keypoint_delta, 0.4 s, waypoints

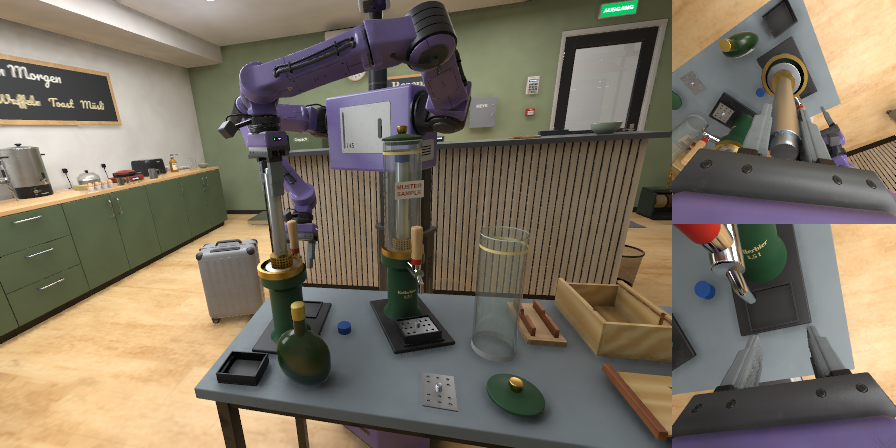R -135 376 844, -10 89 -44, -97 1 23, 56. L -148 113 669, 0 100 0, -61 0 79, 31. Base. Camera 498, -2 29 96, 100 7 0

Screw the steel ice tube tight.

R500501500 L499500501542500477461500522 B500500500
